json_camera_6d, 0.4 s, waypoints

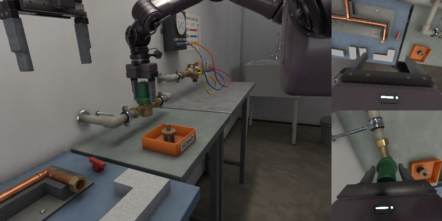R -77 -46 759, 7 95 29, 79 12 -60, 67. L -185 -88 369, 7 96 29, 43 -29 86, 110. Base. Camera 278, -7 -96 -28
{"right": {"position": [-0.077, -0.046, 0.759], "rotation": [0.603, -0.275, 0.749, 0.794, 0.122, -0.595], "gripper": 0.067}, "left": {"position": [-0.185, -0.088, 0.369], "rotation": [-0.901, -0.060, 0.429, 0.427, -0.289, 0.857], "gripper": 0.110}, "base": [0.000, 0.000, 0.000]}

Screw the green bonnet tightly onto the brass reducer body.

{"right": {"position": [-0.077, -0.047, 0.758], "rotation": [-0.201, -0.269, 0.942, 0.977, -0.130, 0.171], "gripper": 0.067}, "left": {"position": [-0.186, -0.088, 0.369], "rotation": [-0.901, -0.059, 0.429, 0.427, -0.289, 0.857], "gripper": 0.110}, "base": [0.000, 0.000, 0.000]}
